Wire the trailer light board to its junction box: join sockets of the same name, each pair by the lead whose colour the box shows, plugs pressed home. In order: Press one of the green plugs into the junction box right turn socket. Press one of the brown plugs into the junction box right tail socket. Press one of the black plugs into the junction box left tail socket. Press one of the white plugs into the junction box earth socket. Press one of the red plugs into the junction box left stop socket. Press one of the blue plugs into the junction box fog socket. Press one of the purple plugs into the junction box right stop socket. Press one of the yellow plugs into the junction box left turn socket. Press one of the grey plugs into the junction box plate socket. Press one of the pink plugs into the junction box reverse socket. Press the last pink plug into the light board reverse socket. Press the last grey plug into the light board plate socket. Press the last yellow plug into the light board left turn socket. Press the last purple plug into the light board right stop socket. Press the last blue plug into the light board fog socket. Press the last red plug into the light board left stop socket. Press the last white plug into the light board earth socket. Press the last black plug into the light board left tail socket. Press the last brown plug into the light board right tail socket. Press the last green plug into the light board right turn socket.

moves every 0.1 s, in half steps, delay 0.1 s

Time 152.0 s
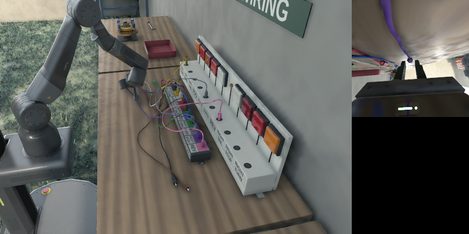C535 R430678580462557572412500453024e412563513

R498498499
hold
hold
R498496499
R499480497498498499500
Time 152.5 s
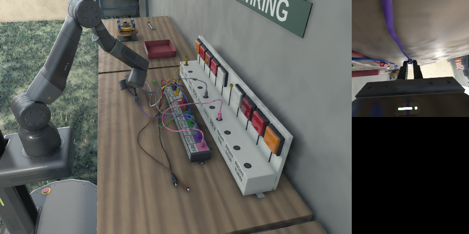C535 R430679580461557572412500453013e412563513

R500462487496494495500
R504460446489484492500
R511470402483474489500
R514478379481470488500
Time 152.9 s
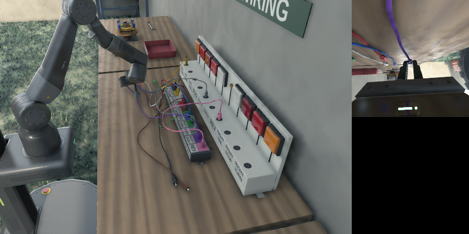C535 R430673575459561567415500448013e408559509

R516482371481468485500
R515484368480466483500
R515484368481466481500
R515484368482466482500
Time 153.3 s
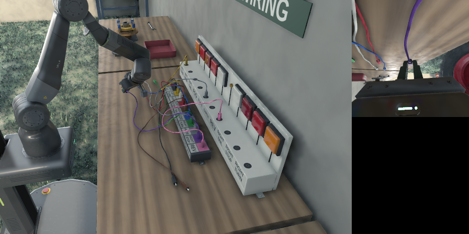C535 R434669548453574548429501429013e405553499

R514486367483466480500
R514486367484466478500
R515484368486466479500
R514484370487466477500
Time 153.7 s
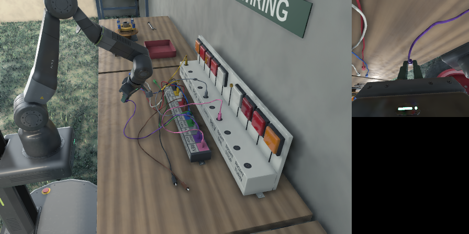C535 R437666523455584529446501416013e400548490

R514486370490466477500
R516486371490466477500
R516486371492468476500
R520484372493468474500
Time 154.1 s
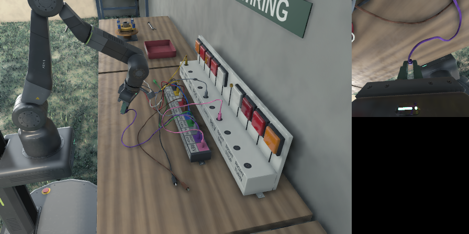C535 R442662491467594510472501404013e393544481

R528480374493466474500
R547474385496464473500
R567468398499462472500
R588460420499462472500
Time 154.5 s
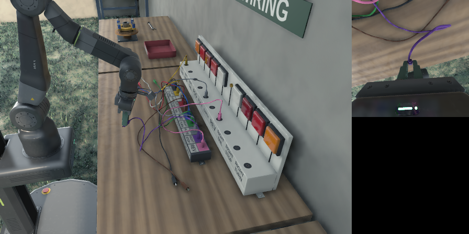C535 R449658465484599502497501400013e387542473

R602454439501464473500
R611450452503466472500
R614450460505468473500
R613454465506468476500
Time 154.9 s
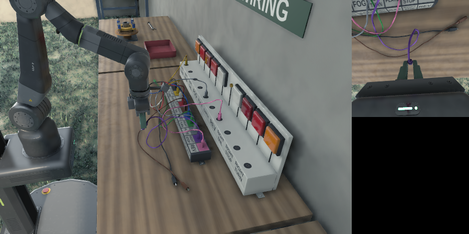C535 R470648450504600502524501403013e390543469

R616458468510468476500
R619462472512468477500
R620468475512468477500
R621474480512468477500
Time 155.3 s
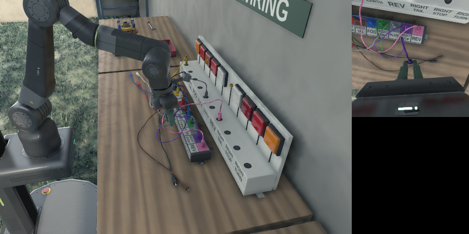C535 R496639443519597511547501412013e403548464

R622478483514470478500
R621482485515470481500
R619488484516470482500
R614510481518470482500
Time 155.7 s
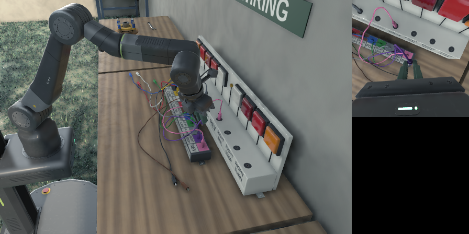C535 R523634439529592527567501426013e421560457

R605534476517472484500
R586564473516476486500
R562580476513482489500
R533568485508490493500
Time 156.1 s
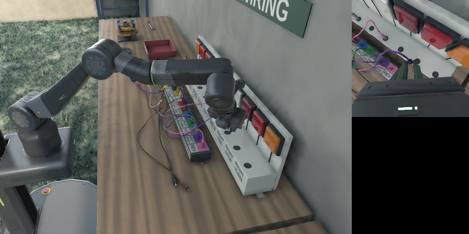C535 R545639434531585542580501440013e443585446

R510546498
R499524502
R496510503
R497502501
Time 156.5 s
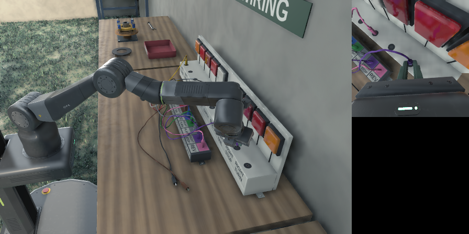C535 R551653431531581549584500446013e448595443

hold
hold
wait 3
R497496505
hold
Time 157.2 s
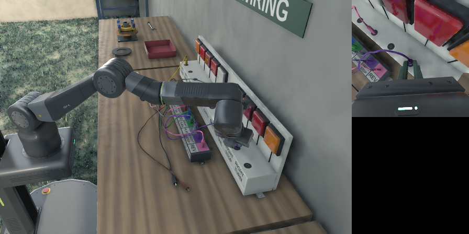C535 R551653431531581549584500446013e448595443

hold
hold
R497504501
R497510501500498500500
R496514503
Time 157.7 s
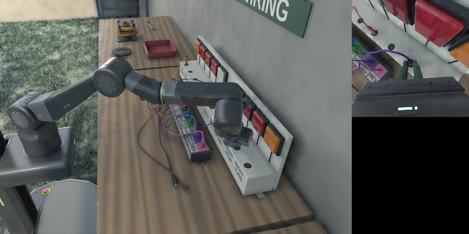C535 R551654432531581549584500446013e448595443

R496514503
R497516501
R497522501
R497526501
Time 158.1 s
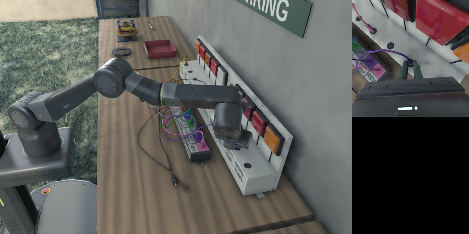C535 R551656432532581549584500446013e448595443

R497526501
R497516501
R497510501
R497502501
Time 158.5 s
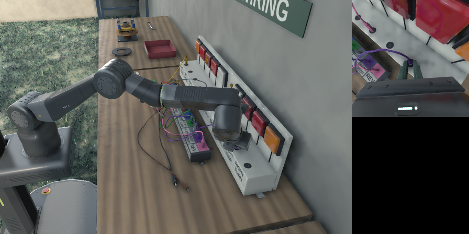C535 R551657432532580550584500446013e448596442

R497496501
R497494501
hold
hold
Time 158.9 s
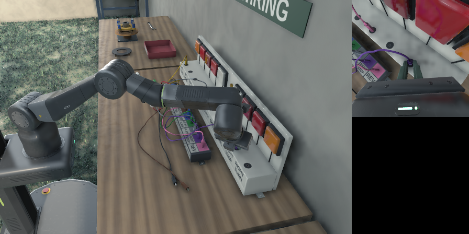C535 R551657432531581549584501446013e449596443

R497494501498500499512
hold
hold
hold
hold
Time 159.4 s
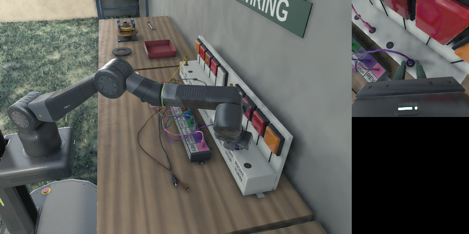C535 R551656432531582549584500446025e448595443

hold
R495490497500502500500
R489472490499504502500
R477450488494510503500
R465430493490516506500
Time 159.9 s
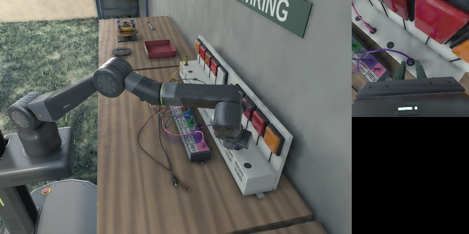C535 R551655431531582548584500445025e447594442

R449426516488522510500
R435436547485528512500
R427452574483530516500
R427472588484532518500
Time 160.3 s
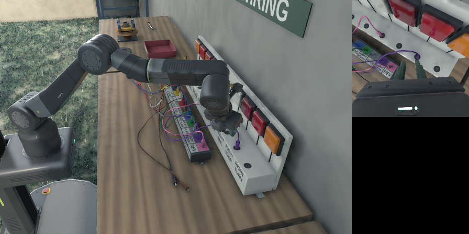C535 R540640434533588535573500432025e436575450

R432490595485532519500
R435500602485532519500
R436508604487532520500
R436510604489532521500
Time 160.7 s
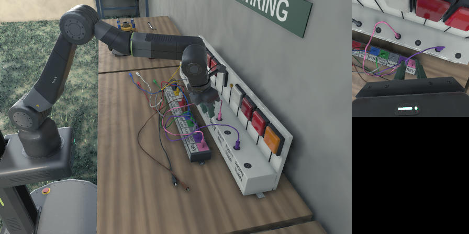C535 R525637454526595517555500416025e422559466

R437510602492532520500
R438510605492532520500
R438512605492534523500
R437512607494534524500
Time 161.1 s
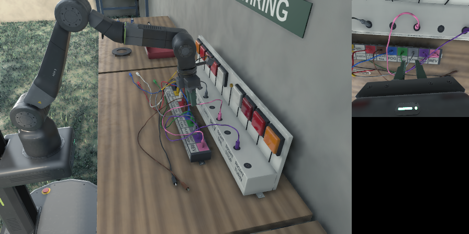C535 R511639477514599505533500405025e414555479

R437512607497534523500
R437510607499534524500
R437510607500534525500
R438512610503534524500
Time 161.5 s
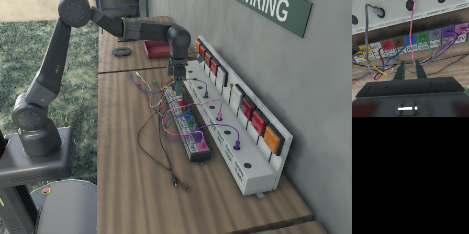C535 R498642501496600499507500400025e412555489

R438512610503534524500
R436512609505534525500
R436512609507534526500
R438510610509534525500
